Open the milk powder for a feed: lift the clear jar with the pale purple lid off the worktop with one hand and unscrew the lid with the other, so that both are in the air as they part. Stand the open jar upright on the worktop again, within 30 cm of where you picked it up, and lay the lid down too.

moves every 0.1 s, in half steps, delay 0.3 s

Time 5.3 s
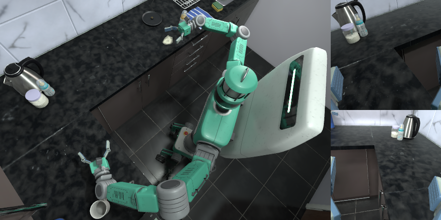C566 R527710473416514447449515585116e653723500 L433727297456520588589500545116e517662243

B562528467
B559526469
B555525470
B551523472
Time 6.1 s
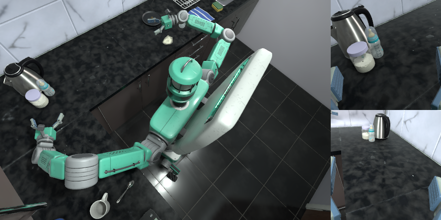C566 R494710490407514465468515593116e625723491 L366727337475520595597500525116e443662265

B530514484
B524511487
B519508490
B513506493
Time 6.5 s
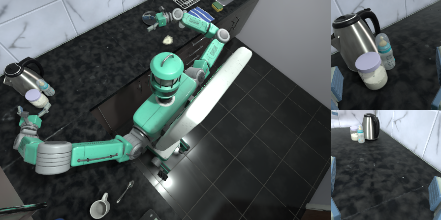C566 R485710496405514471474515595116e616723489 L347727351481520596598500519116e419662275

B507504496
hold
hold
hold
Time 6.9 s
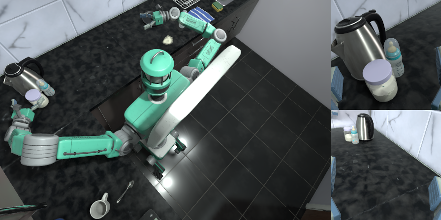C566 R480710500404514474476515596116e611723488 L339727359484520597599500516116e408662281

hold
hold
hold
R494498487505500496500 L496510495
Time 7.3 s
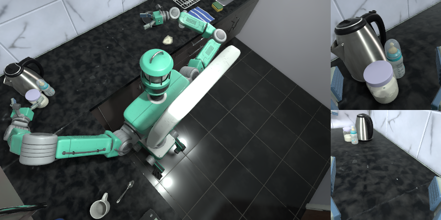C566 R480710500404514475477515596116e610723488 L338727360484520597599500516116e407662281

R483502475508498491500 L490526493
R467504456515498484500 L479550488502500501500
R455506441522496478500 L471570483503500499500
R449508433525496476500 L467580481503500499500
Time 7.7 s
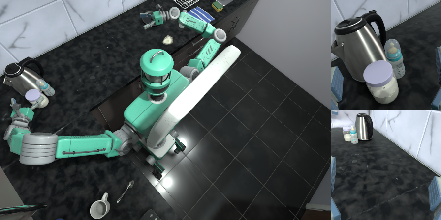C566 R480711500404515475477515596116e610722488 L338727360484520597599500516116e406662281

R452508435524494478500 L469576482e449560505
R464506450519496482500 L476558486502500501500e461548508
R477504466512496486500 L487536491
R492500483 L496516495
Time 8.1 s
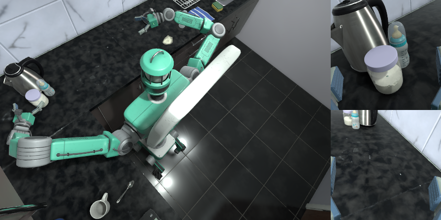C566 R473712491408529475476506597116e603711491 L333739358484519597599500516116e397672280

hold
hold
hold
hold
